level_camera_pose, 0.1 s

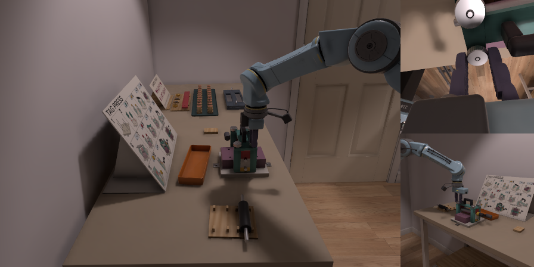R 155 405 828, 0 100 -1, -1 1 100, 24. Base. Camera 529, -1 41 91, 100 3 0
R539601457500600499499501600024 B500500500

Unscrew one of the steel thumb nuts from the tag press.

R540601457499600498454501589000
